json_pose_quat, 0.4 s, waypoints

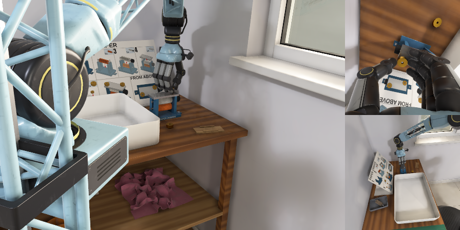R 894 61 121, 0 -1 -100, -93 38 0, 27, tips 0 -27 175, 30 24 178, 0 24 178, -30 23 178. Camera -387 -409 522, 88 31 -36, 35 -94 4
{"arm": {"position": [0.894, 0.061, 0.121], "rotation": [0.004, 0.559, -0.829, 0.002], "gripper": 0.027, "thumb": [0.000, -0.027, 0.175], "index": [0.030, 0.024, 0.178], "middle": [0.000, 0.024, 0.178], "ring": [-0.030, 0.023, 0.178]}}

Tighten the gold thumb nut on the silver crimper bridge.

{"arm": {"position": [0.894, 0.060, 0.121], "rotation": [0.003, 0.529, -0.848, 0.001], "gripper": 0.008, "thumb": [0.000, -0.012, 0.171], "index": [0.030, 0.017, 0.176], "middle": [0.000, 0.015, 0.176], "ring": [-0.030, 0.013, 0.175]}}
